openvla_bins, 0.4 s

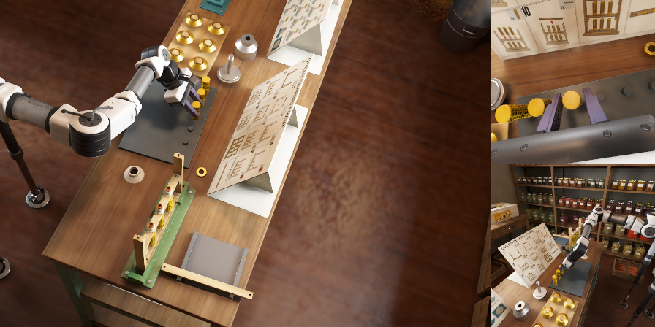R -150 -171 1835, 45 55 70, -26 83 -49, 35. Base. Camera 2404, 12 -48 -87

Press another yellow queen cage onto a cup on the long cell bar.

128 130 133 128 128 128 34 128 128 128
